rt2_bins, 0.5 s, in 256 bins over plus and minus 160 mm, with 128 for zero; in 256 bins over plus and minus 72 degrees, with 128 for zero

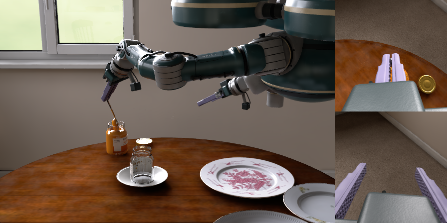R 494 -157 105, 85 8 -51, 9 -100 0, 80. L 549 300 197, 65 -8 -76, 6 -99 15, 2. Camera -558 1130 560, 67 -68 -29, -71 -70 0

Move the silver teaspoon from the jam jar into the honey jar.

0 128 128 128 128 128 128 0 118 132 166 127 127 127 254
